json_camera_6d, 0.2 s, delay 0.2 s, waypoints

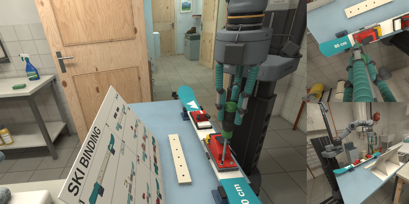R 192 32 428, 7 89 45, -44 -38 81, 31. Base. Camera 471, -7 -89 -45
{"arm": {"position": [0.192, 0.032, 0.428], "rotation": [-0.893, 0.260, -0.367, -0.443, -0.376, 0.814], "gripper": 0.031}, "base": [0.000, 0.000, 0.000]}

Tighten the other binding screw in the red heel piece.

{"arm": {"position": [0.194, 0.036, 0.431], "rotation": [-0.531, 0.416, -0.738, -0.845, -0.187, 0.502], "gripper": 0.016}, "base": [0.000, 0.000, 0.000]}
